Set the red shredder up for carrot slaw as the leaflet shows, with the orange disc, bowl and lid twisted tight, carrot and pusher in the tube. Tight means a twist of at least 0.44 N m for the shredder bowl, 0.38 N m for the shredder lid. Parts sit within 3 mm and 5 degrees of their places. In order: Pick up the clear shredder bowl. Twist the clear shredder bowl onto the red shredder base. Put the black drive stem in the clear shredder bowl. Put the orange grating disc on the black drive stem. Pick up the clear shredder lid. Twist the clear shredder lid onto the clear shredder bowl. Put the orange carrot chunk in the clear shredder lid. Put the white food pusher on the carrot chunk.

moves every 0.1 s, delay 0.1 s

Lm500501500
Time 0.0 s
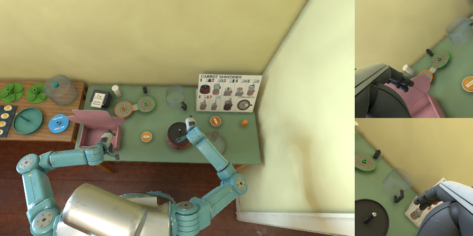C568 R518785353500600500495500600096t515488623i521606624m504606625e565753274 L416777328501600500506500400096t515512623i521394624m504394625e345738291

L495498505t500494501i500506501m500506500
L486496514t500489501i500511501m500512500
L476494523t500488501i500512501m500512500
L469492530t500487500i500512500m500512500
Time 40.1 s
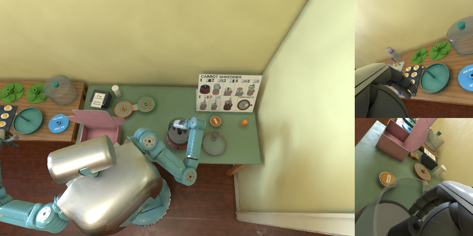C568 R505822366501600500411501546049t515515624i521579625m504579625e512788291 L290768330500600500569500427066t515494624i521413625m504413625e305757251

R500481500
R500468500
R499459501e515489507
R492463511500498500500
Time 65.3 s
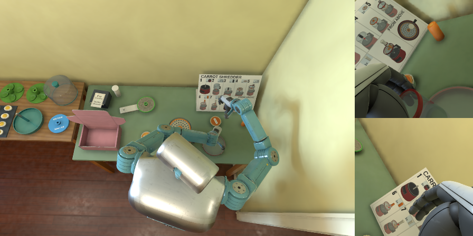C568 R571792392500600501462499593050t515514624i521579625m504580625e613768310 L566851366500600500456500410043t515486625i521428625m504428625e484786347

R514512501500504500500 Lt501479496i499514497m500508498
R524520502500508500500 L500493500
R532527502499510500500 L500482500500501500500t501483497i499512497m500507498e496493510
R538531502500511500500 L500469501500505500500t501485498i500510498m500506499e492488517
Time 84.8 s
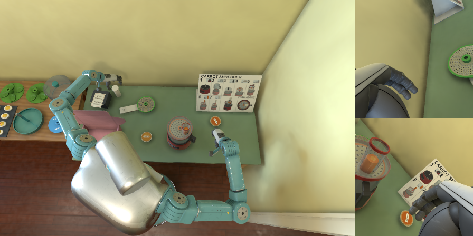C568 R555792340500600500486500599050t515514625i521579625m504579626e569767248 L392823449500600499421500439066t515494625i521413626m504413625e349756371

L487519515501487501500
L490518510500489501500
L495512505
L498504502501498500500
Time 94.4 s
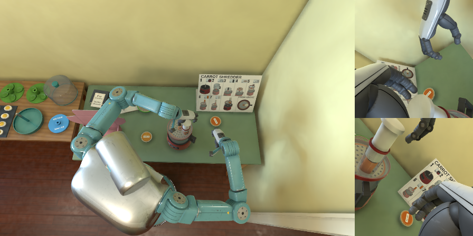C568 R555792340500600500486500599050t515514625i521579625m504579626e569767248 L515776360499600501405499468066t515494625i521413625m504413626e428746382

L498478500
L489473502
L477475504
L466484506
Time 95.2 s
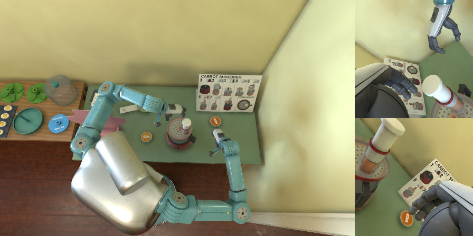C568 R555792340500600500486500599050t515514625i521579625m504579626e569767248 L497764363499600501405500468066t515494625i521413625m504413626e416742387

L481499503e483499503
L489500502
hold
hold
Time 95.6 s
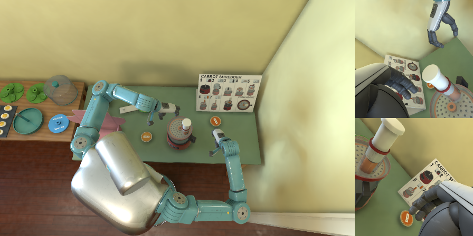C568 R555792340500600500486500599050t515514625i521579625m504579626e569767248 L490764364499600501405500468066t515494625i521413625m504413626e408742389

hold
hold
hold
hold
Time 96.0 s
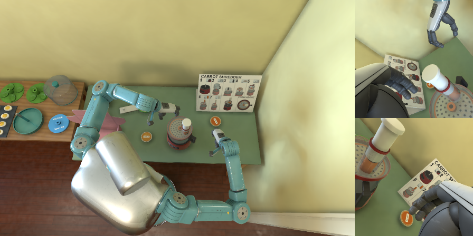C568 R555792340500600500486500599050t515514625i521579625m504579626e569767248 L490764364499600501405499468066t515494625i521413625m504413626e408742389

hold
hold
hold
hold
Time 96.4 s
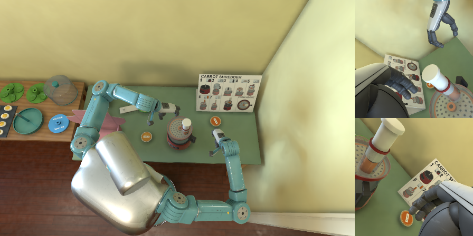C568 R555792340500600500486500599050t515514625i521579625m504579626e569767248 L490764364499600501405499468066t515494625i521413625m504413626e408742389

done
